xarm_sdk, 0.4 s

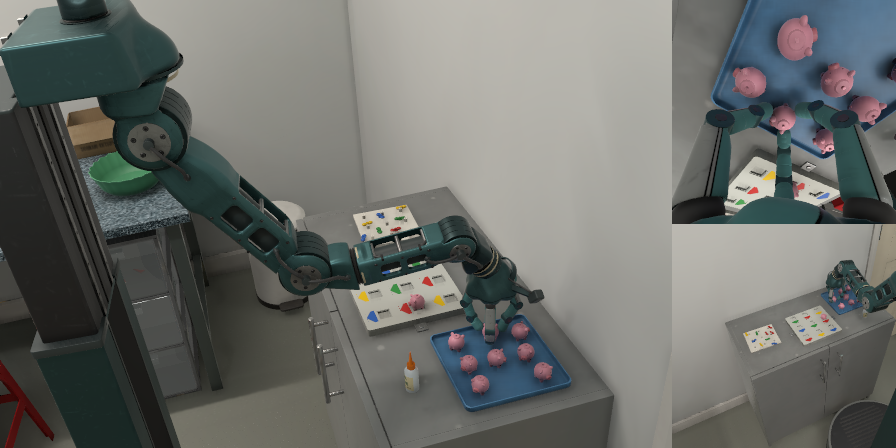R 604 -12 29, 0 0 -100, -99 -17 0, 32, tips 0 -24 153, 21 12 153, -21 12 153. Base. Camera 251 -992 943, 7 84 -53, 98 -15 -11
arm.set_servo_cartesian([603.7, -12.0, 28.9, -179.9, -0.1, -80.3])
arm.set_gripper_position(184)
arm.move_thumb(0.0, -24.3, 152.6)
arm.move_index(20.6, 11.9, 152.8)
arm.move_middle(-21.4, 12.3, 152.7)
base.move(0.0, 0.0, 0.0)

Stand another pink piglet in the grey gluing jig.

arm.set_servo_cartesian([603.7, -12.0, 29.1, -179.9, -0.1, -80.3])
arm.set_gripper_position(69)
arm.move_thumb(0.0, -17.2, 150.2)
arm.move_index(10.9, 5.9, 149.6)
arm.move_middle(-11.5, 7.3, 149.4)
